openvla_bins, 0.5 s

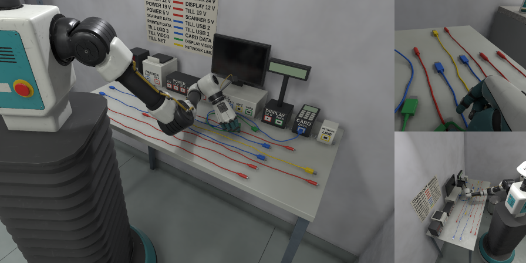R 170 -16 1167, 43 66 61, 23 58 -78, 14, tips 14 27 124, 15 67 125, 6 44 74, -10 41 65, -21 39 59. Base. Camera 695, 3 -81 -59

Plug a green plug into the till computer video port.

131 116 123 122 65 103 37 128 128 128 128 128 128 128 128 128 128 128 128 128 128 128 128 128 128
